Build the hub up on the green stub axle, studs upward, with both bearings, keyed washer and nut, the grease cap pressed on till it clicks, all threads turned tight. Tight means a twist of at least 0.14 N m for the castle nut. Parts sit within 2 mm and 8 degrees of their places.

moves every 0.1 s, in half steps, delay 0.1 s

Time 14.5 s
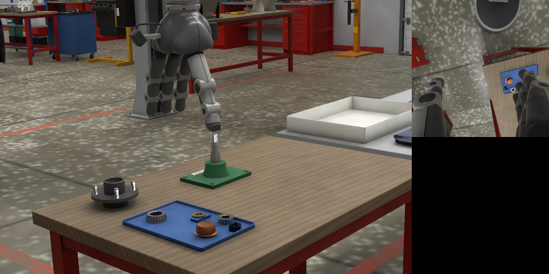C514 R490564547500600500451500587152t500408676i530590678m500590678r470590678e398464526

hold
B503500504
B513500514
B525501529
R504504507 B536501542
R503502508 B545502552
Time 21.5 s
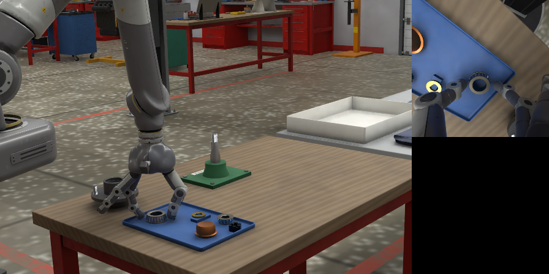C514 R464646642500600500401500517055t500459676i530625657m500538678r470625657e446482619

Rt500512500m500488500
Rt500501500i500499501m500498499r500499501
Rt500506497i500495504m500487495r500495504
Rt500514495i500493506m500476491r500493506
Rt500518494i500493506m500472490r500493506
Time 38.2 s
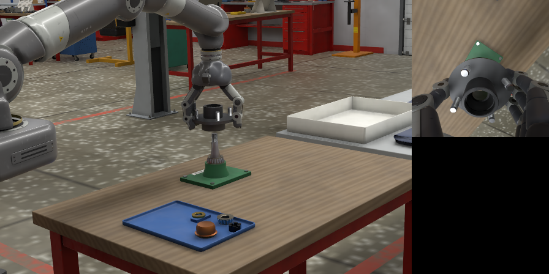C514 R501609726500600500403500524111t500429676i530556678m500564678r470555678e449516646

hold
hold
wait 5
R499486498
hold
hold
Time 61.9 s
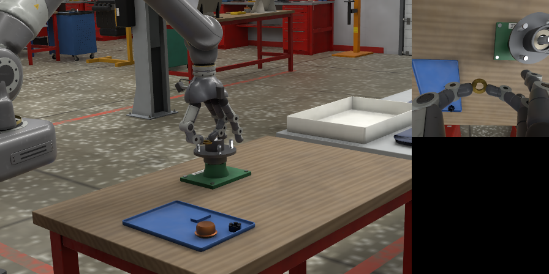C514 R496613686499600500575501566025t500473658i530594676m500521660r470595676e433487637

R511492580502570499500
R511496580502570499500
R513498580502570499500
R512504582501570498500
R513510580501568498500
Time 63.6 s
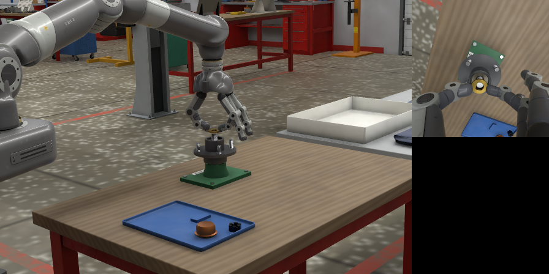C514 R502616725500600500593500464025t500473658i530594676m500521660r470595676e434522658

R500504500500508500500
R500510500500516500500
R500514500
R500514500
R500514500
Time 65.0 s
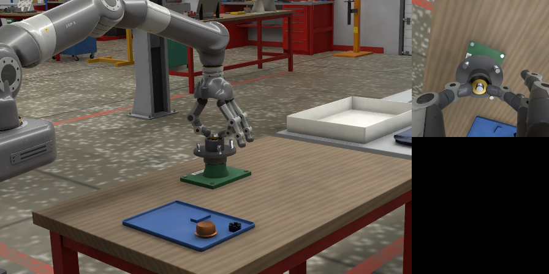C514 R502620725500600500590500457025t500473658i530594676m500521661r470595676e435525658

Rt500499500m500499500
Rt500498500m500502500
R500500500500498500500t500497500m500503500
Rt500496500i500502499m500506500r500502499
R500500500500500500500i500514493m500507500r500516492
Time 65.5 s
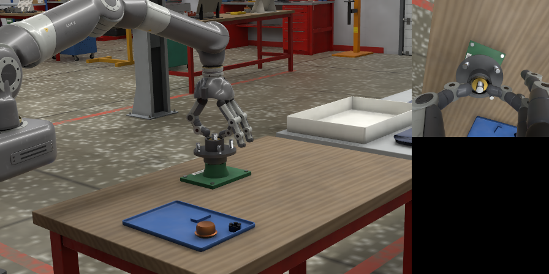C514 R502620725500600500590500457029t500471658i530594676m500523661r470595676e434525658

Ri500520489r500522487
Ri500517490m500502499r500520487
Ri500515490r500510492
Ri500511491r500509493
Rt500501500i500508494r500508493
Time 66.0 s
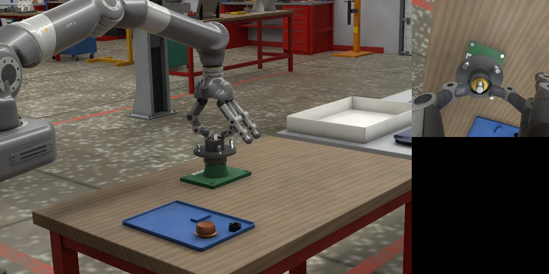C514 R502620725500600500590500457036t500468658i530619662m500528660r470617664e434525658

Rt500501500i500504496r500508493
R499496498i500504496r500505495
R500476494t500502499i500500499m500497499r500502498
R501458483500496500500t500501500i500501499m500500501r500502498
R506464450500474500500t500502499i500499501m500497499r500502498e483438486
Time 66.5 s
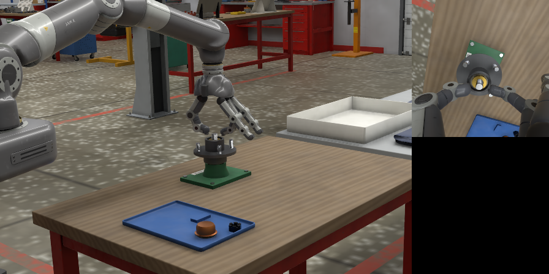C514 R502617724500600500590500457034t500470657i530623658m500527659r470621660e434523658

R508482416500450500500t500505499i500496504m500493498r500499501
R509496399500438500500t500501500i500501500m500500501r500505496
R508506395498432501500m500502501r500505496
R507512398498432501500t500498501
R509514399498432501500
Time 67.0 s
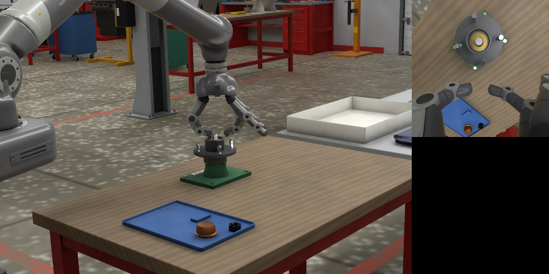C514 R504615700500600501600500509031t500472657i530624658m500526660r470623658e432502650

R509516397498432501500m500501500
R509518397498434501500
R509518399498434501500
R509520399498432501500
R508524400498432501500
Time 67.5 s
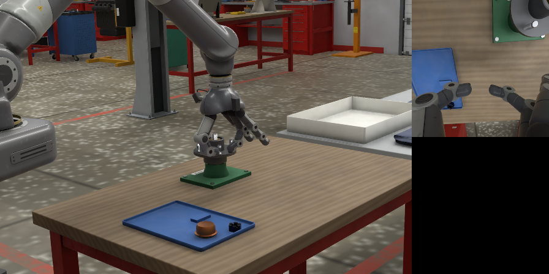C514 R507620671501600500572499569033t500471658i530624657m500527660r470625657e440489634

R508524400498432501500
R509526399501434502500
R510528401501434502500
R510530401500432500500
R509532403500432500500
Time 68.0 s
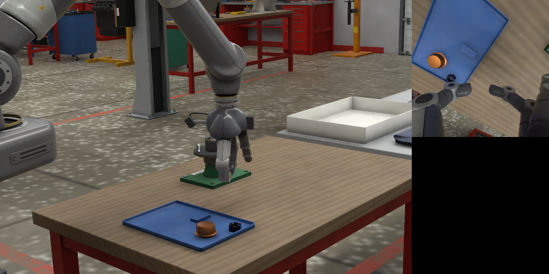C514 R510627643500600501513499599033t500471658i530624657m500527660r470625657e450484617

R506536408498436501500
R506540417498444501500
R507540439500466500500
R503534460500488500500
R501520481
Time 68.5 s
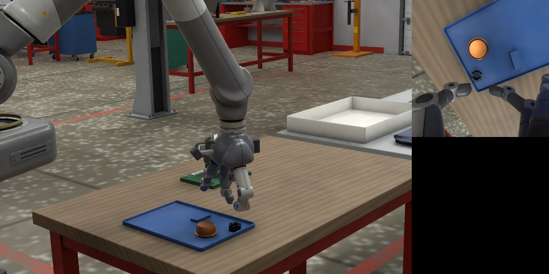C514 R512638622499600500466500594033t500471658i530624657m500527660r470625657e461486601

R501506496
hold
hold
hold
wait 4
R498520501
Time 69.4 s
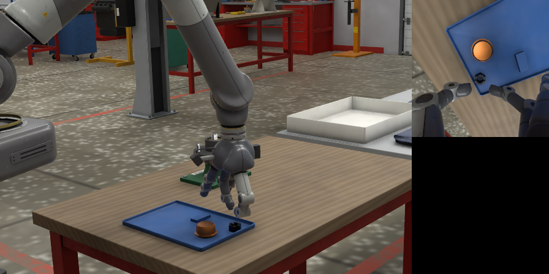C514 R512640620500600500466500594033t500471658i530625657m500527660r470625657e462487600

R499540502
R501540502
R500528500
R498514499501500498500
hold
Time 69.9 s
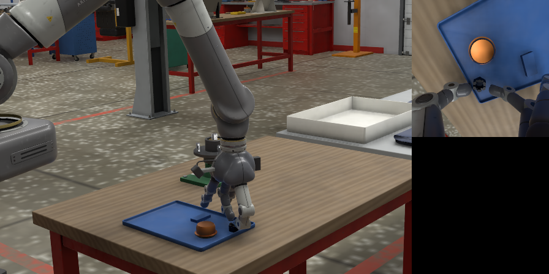C514 R512647621499600500466500594033t500471658i530625657m500527660r470625657e466493602

hold
hold
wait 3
Rt500509500m500492500
Rt500513500m500488500
Rt500504500m500496500
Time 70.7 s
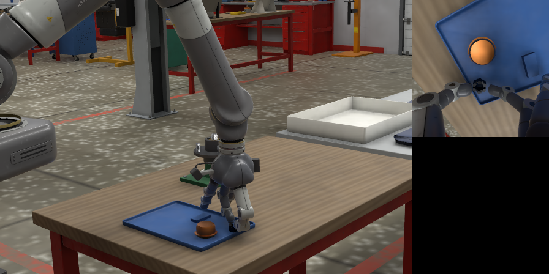C514 R511648621500600500466500594025t500474658i530625657m500523660r470625657e466493601

Rt500501499i500498502m500497498r500498502
Rt500500498i500496503r500496503
Rt500502498m500496498
Rt500503499i500497503r500497503
Rt500504498i500495504m500495498r500495504
Ri500494505m500494498r500494505
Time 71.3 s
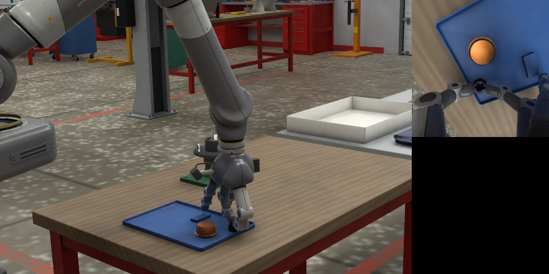C514 R511648621500600500466500594019t500477658i530621660m500520659r470621660e466493601

Rt500505498i500496503m500493498r500496503
Ri500496502m500492497r500496503
R500496500t500506497i500497502
R500488500t500507497i500495503m500490496r500497502
R500476506
